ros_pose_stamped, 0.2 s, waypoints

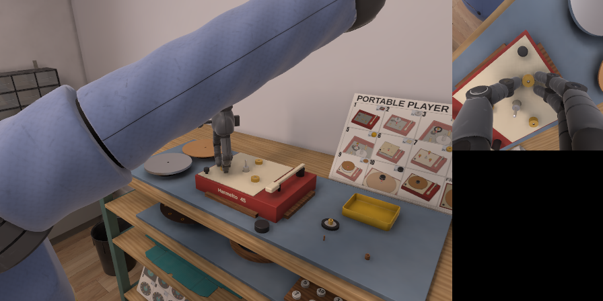R 699 -64 89, 0 1 -100, 65 76 1, 24, tips 0 -24 176, 15 22 178, -15 23 178. Base. Camera 29 -657 506, 69 61 -39, 65 -76 -3
pose: {position: {x: 0.6985, y: -0.0636, z: 0.0894}, orientation: {x: -0.347, y: -0.938, z: -0.004, w: 0.000}}
gripper: {position: 0.0239}
thumb: {thumb_x: 0.0000, thumb_y: -0.0239, thumb_z: 0.1762}
index: {index_x: 0.0152, index_y: 0.0221, index_z: 0.1776}
middle: {middle_x: -0.0152, middle_y: 0.0228, middle_z: 0.1781}
base: {forward: 0.0000, left: 0.0000, turn_left: 0.000}

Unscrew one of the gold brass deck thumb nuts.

pose: {position: {x: 0.6979, y: -0.0631, z: 0.0891}, orientation: {x: -0.538, y: -0.843, z: 0.000, w: 0.000}}
gripper: {position: 0.0238}
thumb: {thumb_x: 0.0000, thumb_y: -0.0240, thumb_z: 0.1762}
index: {index_x: 0.0152, index_y: 0.0222, index_z: 0.1776}
middle: {middle_x: -0.0152, middle_y: 0.0227, middle_z: 0.1781}
